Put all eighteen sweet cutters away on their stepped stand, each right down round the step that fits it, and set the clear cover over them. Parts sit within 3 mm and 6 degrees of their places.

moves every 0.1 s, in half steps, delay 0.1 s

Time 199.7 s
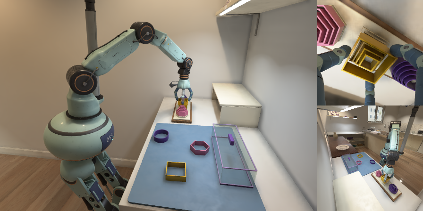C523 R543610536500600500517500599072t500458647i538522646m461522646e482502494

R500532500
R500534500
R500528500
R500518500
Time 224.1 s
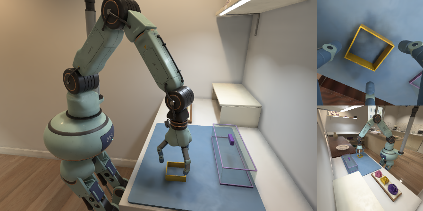C523 R519614386500600500599500488101t500441647i550529646m450529647e471486419

hold
R500502500
R500514500
R500528500
R500536500
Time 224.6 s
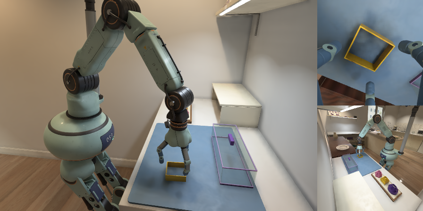C523 R518616386500600500599500488101t500441647i550529646m450529647e473488418

R500538500
R500532500
R500524500
hold
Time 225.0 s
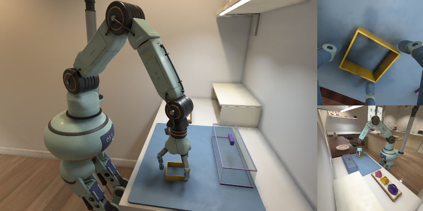C523 R518624386500600500599500488101t500441647i550529646m450529647e476492417

R500502500
hold
hold
Rt500508500i495497500m505497500
Ri491494500m509495500
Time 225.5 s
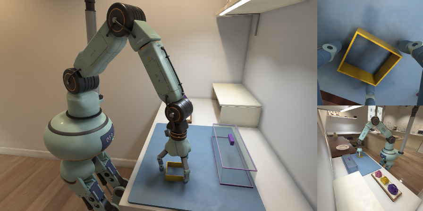C523 R519625386500600500599500488099t500443647i550529646m450529647e476492417

Rt500506500i496497500m504498500
Rt500501500i496497500m504497500
Ri500501500m500501500
Rt500501500m500501500
Ri497499500m503499500
Rt500505500i492496500m508495500
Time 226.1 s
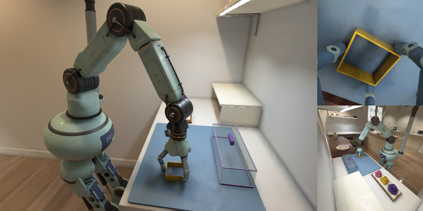C523 R519625386500600500599500488087t500449647i545525647m455526647e476492417

Rt500508499i487493499m512493499
hold
R500498500m512495498
R500480500
R501458504
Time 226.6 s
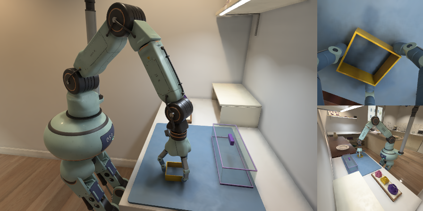C523 R519623386500600500599500488084t500451646i544524647m456524646e475491417

R504438523m511495499
R508428546
R514442575
R518464594
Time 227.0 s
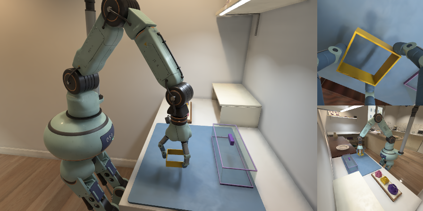C523 R520609396500600499599500488084t500451646i544524647m456524646e470482426

R519482603
R518488607502502500500
R518492607
R521492605
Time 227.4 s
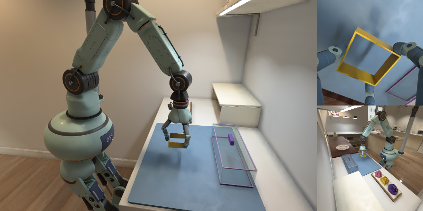C523 R524606419500600500599500487084t500451646i544524647m456524646e470478437

R521492605
R520490607502502500500
R520490607
R520492607
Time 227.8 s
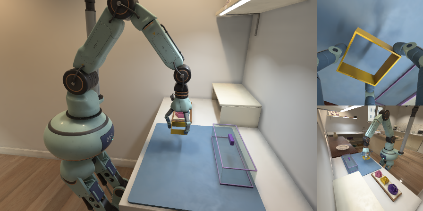C523 R528604442500600500599500486084t500451646i544524647m456524646e470477448

R520492607
R520492607500502500500
R520490607
R520490607
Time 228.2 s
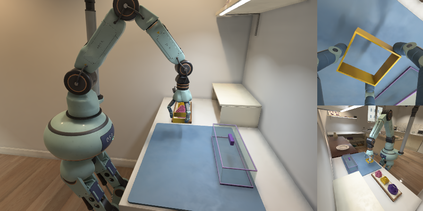C523 R532602466500600499599500485084t500451646i544524647m456524646e472478458

R522492607
R520492607502502500500
R520492607i488496499
R520492609
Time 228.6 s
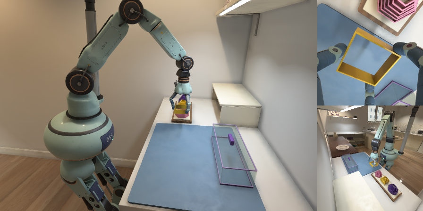C523 R536600490499600499599500484084t500451646i544524647m456524646e474481469

R521490605502500498500
R521490605
R520492607
R520494607502502500500
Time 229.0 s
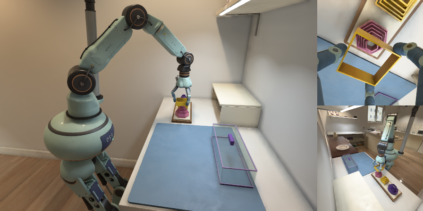C523 R540598513500600500599500484084t500451646i543525647m456524646e476487480

R521502605
R520514599
R514538571500500498500m512496499
R508558536
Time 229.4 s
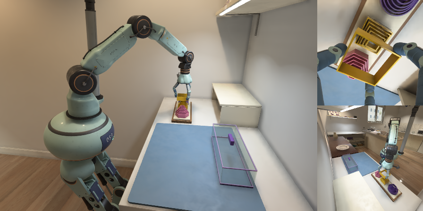C523 R544602533500600500599500483084t500451646i543525647m456525646e480498491

R502556513
R500538502
R498520500
R500506500
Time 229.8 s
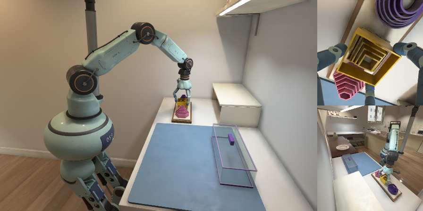C523 R544611535500600500599500483084t500451646i544525647m456525646e483502493

hold
hold
R502500500502502500500
R502504500
R502516500
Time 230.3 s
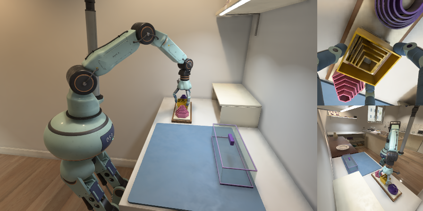C523 R544611535500600501598500482084t500451646i544525647m456525646e483503493

R500528500
R500534500
R500532500
R500526500
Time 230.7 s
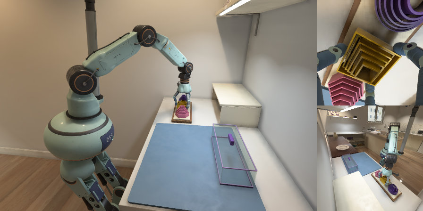C523 R544618535500600501598500482084t500451646i544525647m456525646e485506494

R500520500
hold
R500502500
hold
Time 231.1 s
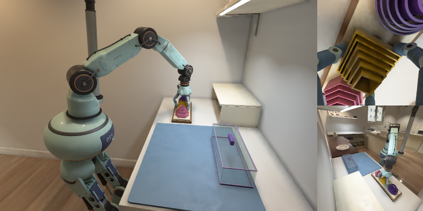C523 R544620535500600501598500482086t500450646i545525647m455525647e485508495

hold
Rt500503500i494498500m506498500
Rt500499500i500500501m500500501
Rt500498500i502501500m498501500
Rt500496500i503502500m497502500
Rt500494500i505503499m495503499
Ri503503499
Ri502501500m499501500
hold
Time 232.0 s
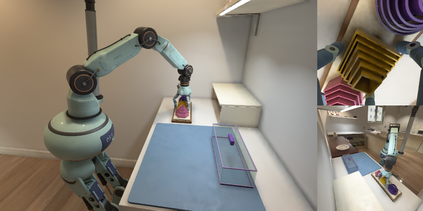C523 R544620535500600501598500482096t500444646i549528646m451528646e485508495

R500490500
R500476500
R500456500
R500438500
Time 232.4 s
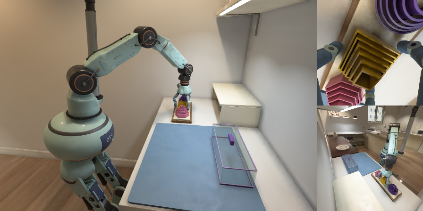C523 R544617535500600501598500482096t500444646i549528647m452528647e484505494

R500432500
R500438500
R500458500
R500482500
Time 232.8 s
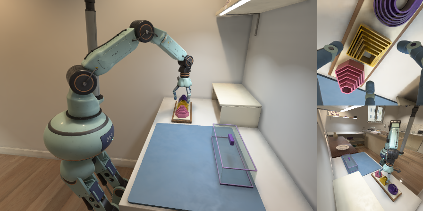C523 R544603535500600501598500482096t500444646i549528647m452528647e481498492

hold
hold
hold
R505492483t500513500i490495500m510494500
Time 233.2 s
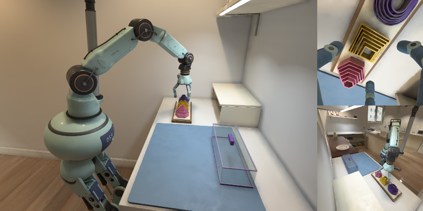C523 R544602535500600501598500482096t500444646i549528647m452528647e480498492

R511484461
R517474438t500512500i490495500m510494500
R520468418t500511500i490494500m510494500
R522468408t500511500i490494500m511494500
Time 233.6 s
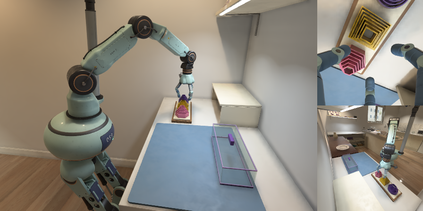C523 R548597523500600501598500482069t500459647i538522647m463521647e480494484

R525470403t500512500i489494500m511494500
R527478399t500507500i489494500m510495500
R525488399t500509497i488493496m511494496
R525494399t500503500i496498500m504498500
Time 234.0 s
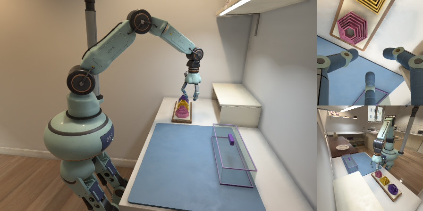C523 R553592501500600502598500482040t500471646i524514646m476514646e481490474

R526498397t500509497i488493495m511493495
R526500397t500518493i478487488m522487488
R528500397t500502500i496498499m503498499
R528500397t500492504i510506505m490506505
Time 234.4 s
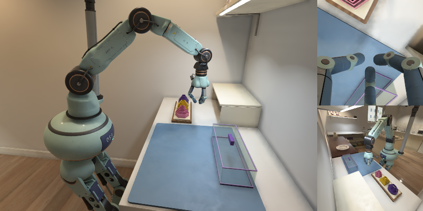C523 R559592479500600501598500482006t500485641i508505639m492505639e483490464

R526500397t500488505
R526500397
R526500397i504502501
R528500397498500500500
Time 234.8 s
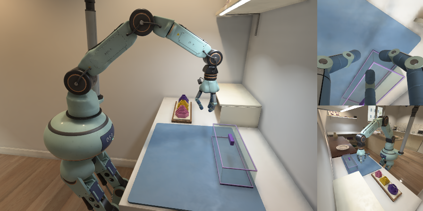C523 R565592459500600501598500482036t500474646i522513646m478513646e486492456

R528502395
R528504395
R525506399
R525508399498500500500
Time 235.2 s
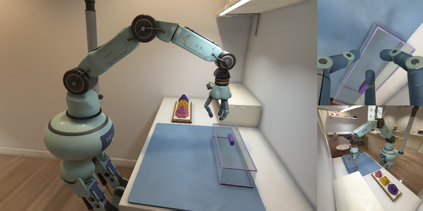C523 R572593434500600501598500483037t500473646i523513647m477513646e491500443

R527510399
R524512409
R519512424
R515508446
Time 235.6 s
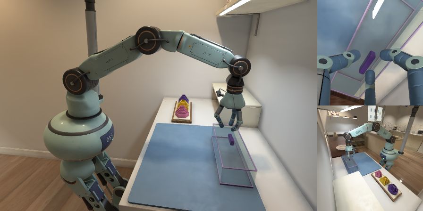C523 R577595414500600500598500483037t500473646i523513647m477513646e495511434

R510506463
R505502481
hold
hold
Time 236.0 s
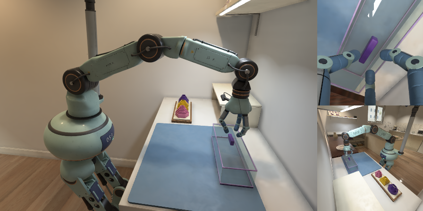C523 R578595409500600500598500483038t500473646i523513647m477513646e496515431

hold
R500512500
R500526500
R500534502
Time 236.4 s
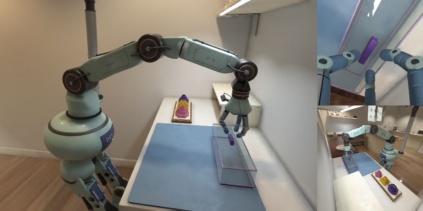C523 R578597409500600500598500483038t500473646i523513647m477513646e496515431

R500536502
R498530502
R500522500
R500510500
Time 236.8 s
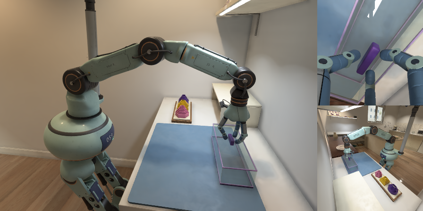C523 R578605409500600500598500483038t500473646i523513647m477513646e497518431

hold
hold
hold
Rt500512500i490494500m510494500
hold
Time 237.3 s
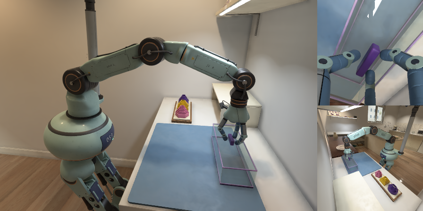C523 R578605409500600500598500483033t500476647i522513647m479512647e497518431

Rt500512500i489494500m510494500
Rt500502498i496498498m503498498
Rt500510494i488493492m512493492
Rt500518489i480487485m521487485
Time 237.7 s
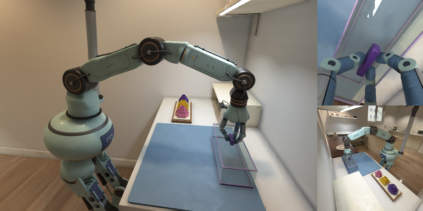C523 R578605409500600500598500483016t500482646i512509646m487509645e497518431

Rt500521488i479486484m522486484
Rt500523487i484486488m516485488
R500488500i487485489m512485489
R500470500m512485490
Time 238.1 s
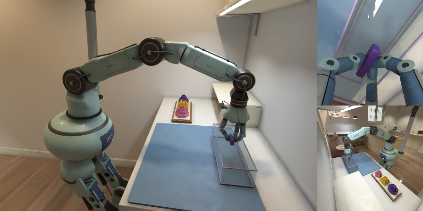C523 R578605409500600500598500483008t500483646i507507643m494508642e497518431

R500452500i488484489
R500440500m511484490
R500450500
R500474500i489484490m510483490
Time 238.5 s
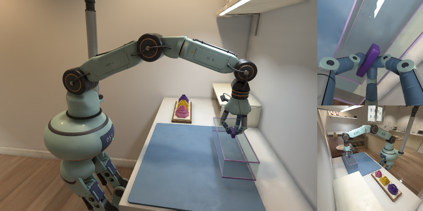C523 R578594409500600500598500483008t500483646i507507643m494507643e496514432

hold
hold
R495480503i490483490m509483490
R488460508
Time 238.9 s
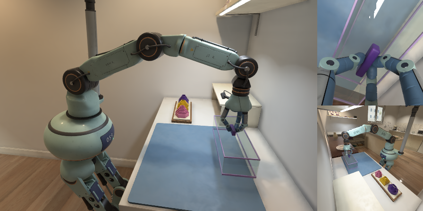C523 R578592410500600500598500483008t500483646i507507643m494507643e495513432

R468446523i491483490
R447444540
R431452559t500524486i492483490m508483490
R427464573500500502500i493483491m507482491
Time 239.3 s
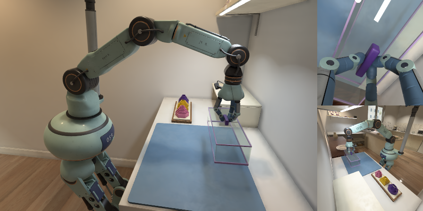C523 R570583416501600500598499483008t500483646i507507643m494507643e489501435

R433474586
R440482589
R447488595
R455490600502500502500i494483492m506482492
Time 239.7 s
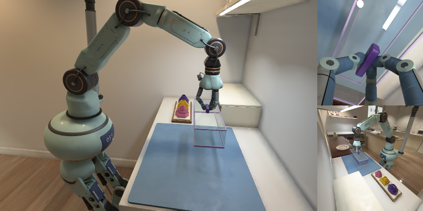C523 R555578434500600499598500483008t500482646i507506643m493506643e477483444

R462494603
R468496604t500523488i482488486m517488486
R474498607
R478498608502500502500
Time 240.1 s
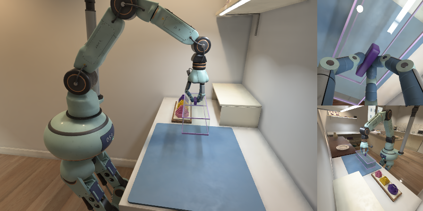C523 R546578460500600500598500483008t500483646i506507643m494507643e469476455

R482498608
R487496609500500502500t500521488i484486486m516486486
R491496610
R496498609
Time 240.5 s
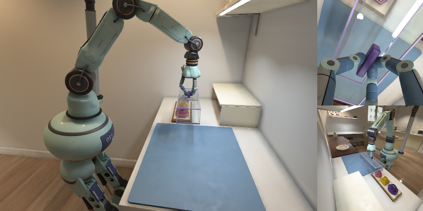C523 R543578484499600499598501483008t500483646i506507643m494508643e469476464

R498498607
R500498609
R504498608
R506498609502500500500
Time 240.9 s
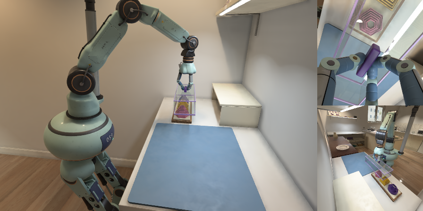C523 R543578507498600499598501483008t500483646i506507643m494508643e471480475

R506500607
R507500603i484485486m515485486
R508504587
R509506568
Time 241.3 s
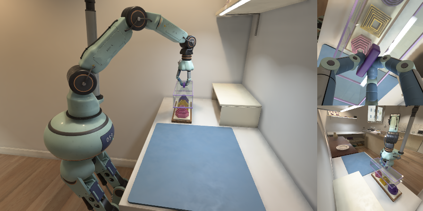C523 R543578527498600499598502482008t500483646i506507643m494507643e474486483

R506510546
R503512529
R500508512
hold
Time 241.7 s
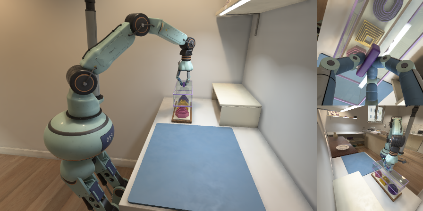C523 R544581537498600500598502483008t500483646i506507643m494507643e477493490

hold
hold
hold
R500514500
R500532498500500502500
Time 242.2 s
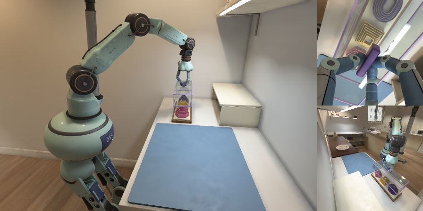C523 R544581537498600500598502483008t500483646i506507643m494507643e477493490

R500548498502502502500
R498556498t500522488i485484486m514484486
R498554498
R498548500
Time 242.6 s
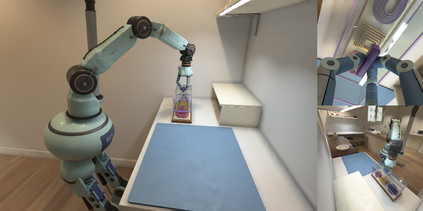C523 R544592536497600501598503482008t500483646i506507643m494507643e480497491

R500536500
R500522500
R500510498
hold
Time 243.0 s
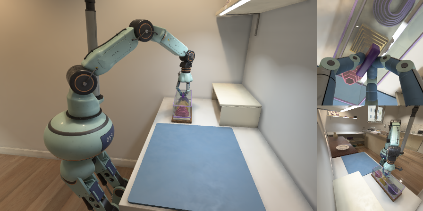C523 R544599536497600501598503482008t500483646i506507643m494507643e481499492

hold
hold
hold
R498498502
R498502502
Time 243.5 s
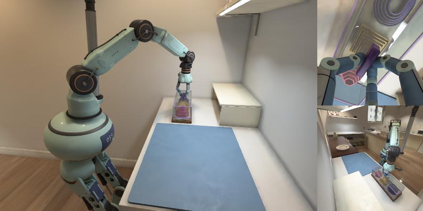C523 R544600536497600501598503482008t500483646i506507643m494507643e481499492

R498508502500500502500
R500512500
R500512500
R500508500t500522487m513484487
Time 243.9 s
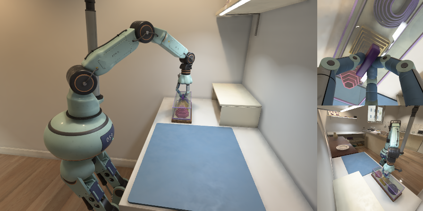C523 R544603537496600501598504482008t500483646i506507643m494507643e482501493

R500504500
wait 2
R498500500t500512494i492492494m507492494
Rt500500501i499500500m501500500
Rt500498500i502501500m498501500
Rt500496500i503502500m497502500
